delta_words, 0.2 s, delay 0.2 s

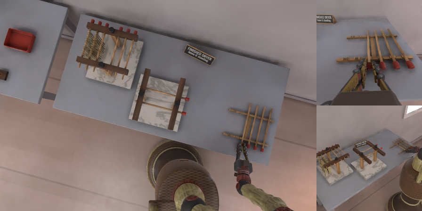R 534 1382 -152, 21 61 76, 96 -1 -26, 18. Base. Camera 1412, 0 100 7, 100 0 0

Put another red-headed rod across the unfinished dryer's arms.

R left 1 up 19 away 1 ccw 1 close 9 B500500500
